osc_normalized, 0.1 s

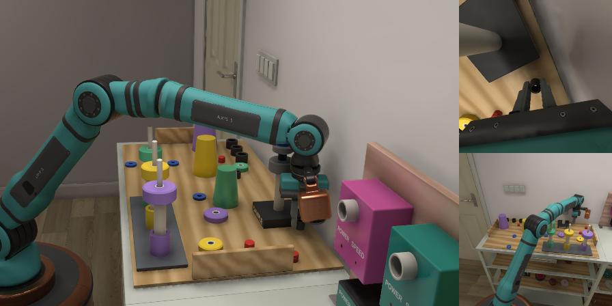R 980 -15 864, 0 0 -100, 95 31 0, 20. Base. Camera 1163 -1150 1436, -29 90 -33, 95 32 4

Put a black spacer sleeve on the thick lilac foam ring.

[-0.003, -0.004, 0.141, 0.000, 0.000, 0.000, 0.75, 0.000, 0.000, 0.000]
